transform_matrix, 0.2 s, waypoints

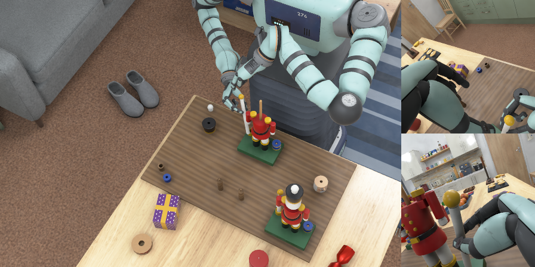R 325 -78 144, 32 90 -29, 94 -28 18, 1, tips 13 30 104, 14 49 105, 5 38 53. L 322 -74 306, -8 -20 -98, -93 36 0, 42, tips 13 -2 105, 13 -76 105, 5 -36 62. Base. Camera 1242 452 1755, -41 -32 -85, -50 86 -9
right matrix: -0.079 0.943 0.323 0.325 0.335 -0.280 0.900 -0.078 0.939 0.180 -0.294 0.144; gripper: 0.001; thumb: 0.013 0.030 0.104; index: 0.014 0.049 0.105; middle: 0.005 0.038 0.053
left matrix: -0.355 -0.932 -0.076 0.322 -0.911 0.363 -0.196 -0.074 0.211 0.000 -0.978 0.306; gripper: 0.042; thumb: 0.013 -0.002 0.105; index: 0.013 -0.076 0.105; middle: 0.005 -0.036 0.062
base: 0.000 0.000 0.000

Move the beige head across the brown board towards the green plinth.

right matrix: -0.079 0.943 0.323 0.325 0.335 -0.280 0.900 -0.077 0.939 0.180 -0.294 0.147; gripper: 0.000; thumb: 0.014 0.040 0.101; index: 0.015 0.040 0.101
left matrix: -0.392 -0.915 -0.094 0.331 -0.893 0.403 -0.199 -0.050 0.220 0.006 -0.975 0.342; middle: 0.005 -0.037 0.062
